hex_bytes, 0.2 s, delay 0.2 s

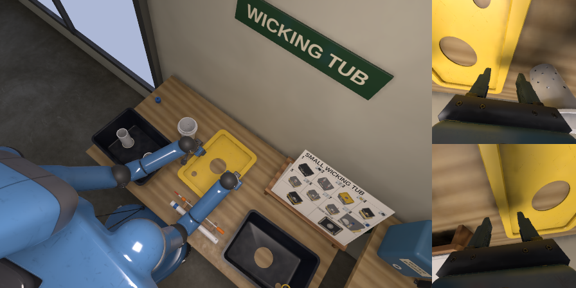R 178 1271 354, 25 93 28, -75 0 66, 56. L -7 1269 520, 25 93 28, -74 0 67, 56. Base. Camera 2045, 6 91 40, 100 -6 0

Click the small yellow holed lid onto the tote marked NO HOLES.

80080086A80080080066680780B87380080080068B800800800
